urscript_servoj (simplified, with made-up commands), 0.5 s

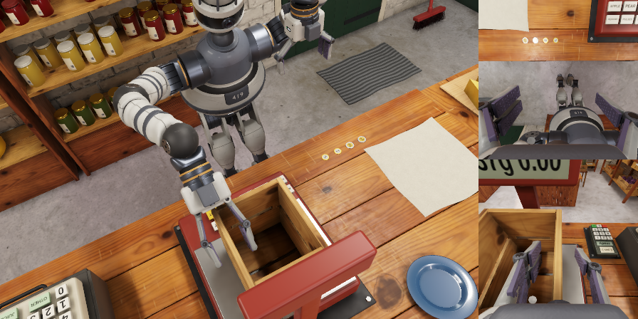R joints 142 28 61 51 -77 -53 22, 687 -274 247, 79 1 -61, 1 -100 0, 60. L joints 167 22 69 79 -36 -107 55, 326 110 277, 0 0 -100, 0 -100 0, 120. Torso joints 412. Camera 969 -313 886, -58 18 -79, 44 89 -12
right: servoj([2.4818, 0.4851, 1.0705, 0.8817, -1.3359, -0.9235, 0.3761])
right: rq_move(128)
left: servoj([2.9225, 0.3828, 1.2099, 1.3767, -0.6260, -1.8695, 0.9551])
left: rq_move(0)
set_torso([0.412])

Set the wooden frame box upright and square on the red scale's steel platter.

right: servoj([2.5338, 0.5051, 1.0636, 0.9261, -1.3323, -0.9538, 0.3910])
left: servoj([2.9236, 0.3834, 1.2102, 1.3780, -0.6254, -1.8696, 0.9560])
